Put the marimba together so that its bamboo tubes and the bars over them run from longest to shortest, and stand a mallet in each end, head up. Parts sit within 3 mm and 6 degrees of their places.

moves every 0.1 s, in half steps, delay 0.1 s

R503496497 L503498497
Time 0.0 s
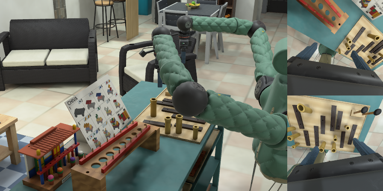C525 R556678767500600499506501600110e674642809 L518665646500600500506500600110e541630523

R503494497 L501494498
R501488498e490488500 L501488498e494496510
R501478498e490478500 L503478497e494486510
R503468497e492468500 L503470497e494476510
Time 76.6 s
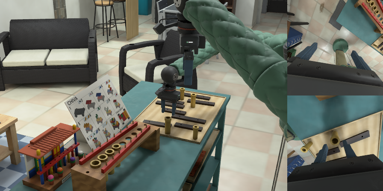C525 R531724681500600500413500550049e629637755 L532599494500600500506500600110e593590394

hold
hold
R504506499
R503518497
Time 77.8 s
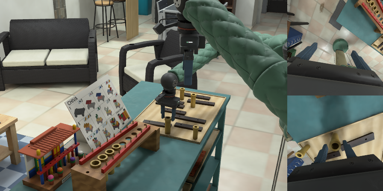C525 R531732680500600500413500550049e627640754 L532599494500600500506500600110e593590394

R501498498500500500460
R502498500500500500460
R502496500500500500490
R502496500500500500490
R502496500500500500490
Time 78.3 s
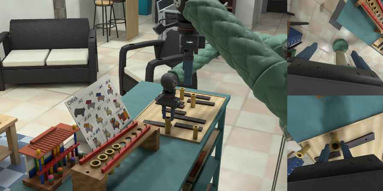C525 R531732680500600500413500549036e627640754 L532599494500600500506500600110e593590394

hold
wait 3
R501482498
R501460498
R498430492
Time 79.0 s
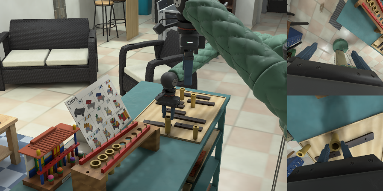C525 R531730680500600500413500550036e627639754 L532599494500600500506500600110e593590394

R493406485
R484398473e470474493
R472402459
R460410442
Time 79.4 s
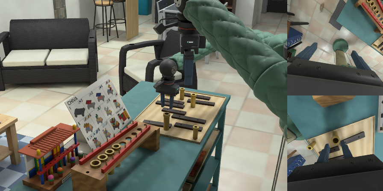C525 R528711676500600500413500549032e627635754 L532599494500600500506500600110e593590394

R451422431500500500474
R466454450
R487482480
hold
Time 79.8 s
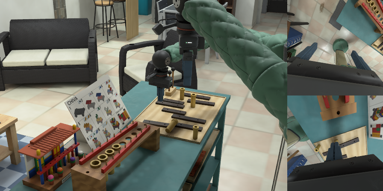C525 R519698665500600500413500549000e614632750 L531600494500600500506500600110e593590394

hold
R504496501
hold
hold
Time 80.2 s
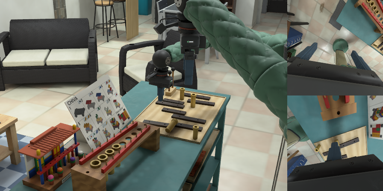C525 R520697665500600500413500549000e614632750 L532599494500600500506500600110e594590394

R502500501502504500540
R505502505502510500540
R510504510503518497540
R513506513505524497540
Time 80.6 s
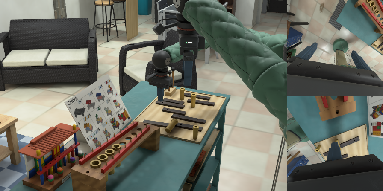C525 R520698666501600501416500554008e614632750 L531600494500600500506500600110e593590394

R514510515505528497531
R514510517505528497500
R512510518505530495500
R512510516505530495500
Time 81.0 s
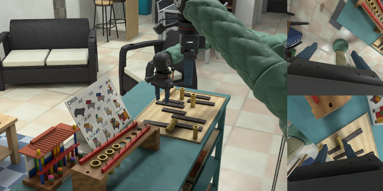C525 R523701670504600505429500570049e615633750 L532599494500600500506500600110e593590394

R514512517505530495500
R516510517505530495500
R516510515504530493500
R514510515504530493500e491502496
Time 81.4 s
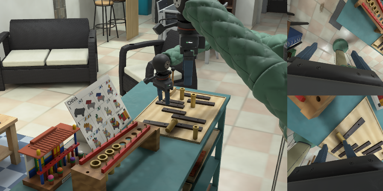C525 R525704673510599506447500585049e617634751 L532599494500600500506500600110e593590394

R514510515503528493500e493498497
R514508517503530493500
R514508515503530493500
R516510515503530493500 L504496499
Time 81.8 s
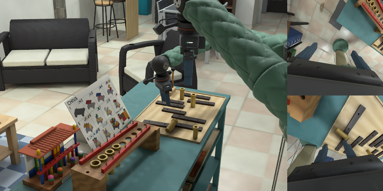C525 R528706677517598505467500594049e618634751 L532599494500600500506500600110e593590394

R516510515503530493500
R514510515503530493500
R513510513503528493500
R515510513500530492500
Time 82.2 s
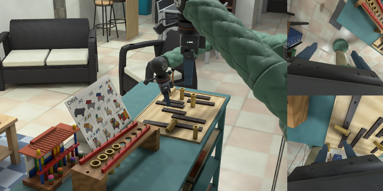C525 R530709680523597503489500599049e620635752 L532599494500600500506500600110e594590394

R515510513500530492500
R513510513501530494500
R513508513499530494500
R513508513499530494500
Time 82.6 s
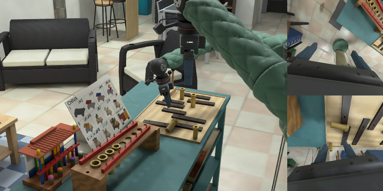C525 R533712683529596497512500599049e622636753 L532599494500600500506500600110e594590394

R513510511498528492500
R513510511498528492500e500502500
R513508511499530494500e504502501
R513508511497530495500e504502501
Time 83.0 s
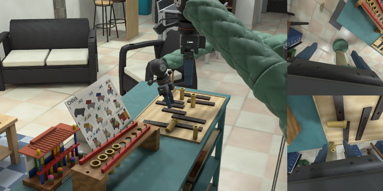C525 R535715686532594489533500594049e625636754 L532599494500600500506500600110e594590394

R513510511496530493500
R513510511496530493500
R511508512497530495500
R511510512497530495500
